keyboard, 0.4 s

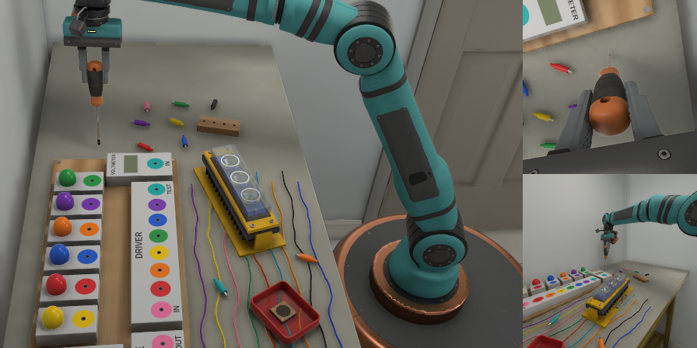R -267 797 1189, 2 98 -17, -100 0 -10, 31. Camera 971, 7 65 75, 99 -10 0

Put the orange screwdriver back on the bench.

> a5 f26 w55 k1 x4
